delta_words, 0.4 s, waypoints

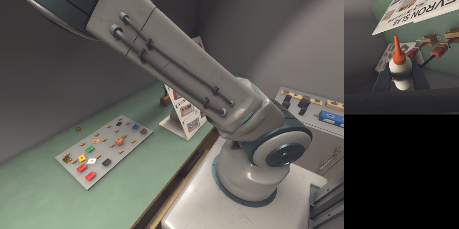R -14 217 717, 48 60 64, -59 76 -26, 31. Base. Camera 562, 1 62 78, 100 -1 0

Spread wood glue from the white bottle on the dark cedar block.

R left 10 down 4 away 71 tipaway 16 cw 6 tipright 3 close 4
